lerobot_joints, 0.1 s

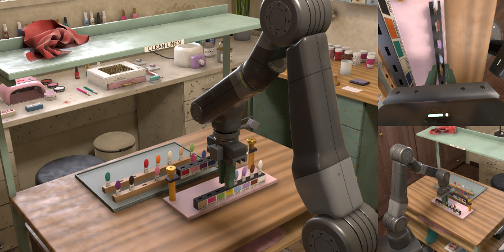R joints -19 26 101 0 53 93, 463 70 62, 0 -1 -100, -96 -28 0, 19. Torso joints 406. Base. Camera -573 523 706, 87 -29 -39, -33 -94 -3
{"j1.pos": -19.2, "j2.pos": 26.5, "j3.pos": 100.7, "j4.pos": -0.3, "j5.pos": 53.0, "j6.pos": 93.0, "grip.pos": 18, "t1.pos": 405.8, "forward.pos": 0.0, "left.pos": 0.0, "turn_left.pos": 0.0}

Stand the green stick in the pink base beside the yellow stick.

{"j1.pos": -19.1, "j2.pos": 25.9, "j3.pos": 100.5, "j4.pos": -0.1, "j5.pos": 53.6, "j6.pos": 92.8, "grip.pos": 18, "t1.pos": 405.9, "forward.pos": -0.1, "left.pos": 0.0, "turn_left.pos": 0.0}
